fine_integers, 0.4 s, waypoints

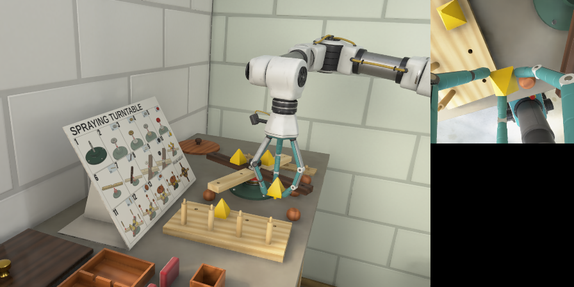R 470 32 894, 0 0 -100, -75 -67 0, 41, tips 0 -27 199, 23 13 199, -23 13 199. Base. Camera 324 855 1270, 34 -89 -30, -93 -37 5
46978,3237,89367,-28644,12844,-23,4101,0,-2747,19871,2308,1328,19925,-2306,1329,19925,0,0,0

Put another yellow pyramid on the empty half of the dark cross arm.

50170,-8057,92446,-27029,16109,104,2624,0,-1920,19699,1407,637,19627,-1405,637,19628,-69,20,-8
